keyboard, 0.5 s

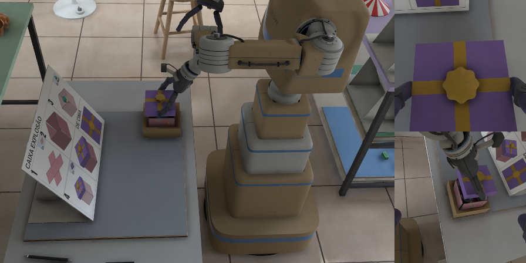R 51 903 1283, -30 68 -67, -95 -20 22, 126, tips 0 -74 146, 0 74 147. L -73 1066 1121, -57 82 -3, -6 0 100, 99, tips 0 59 147, 0 -57 147. Base. Camera 1203, 3 73 68, 100 -5 0

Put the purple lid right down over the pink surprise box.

L> d2 f8 w10 x15
